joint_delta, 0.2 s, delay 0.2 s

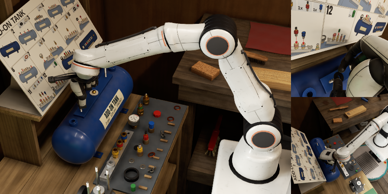R joints -4 23 92 -59 65 68, 708 -72 234, -1 0 -100, 49 -87 0, 8, tips 24 45 155, 26 86 157, 9 63 92, -14 60 82, -31 58 74. Torso joints 490. Base. Camera 187 1088 1263, 18 -76 -63, -97 -24 1

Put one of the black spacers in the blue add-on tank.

R499499505499496506492t500503499i500497498m500500500r500500500l501500500 B500500500
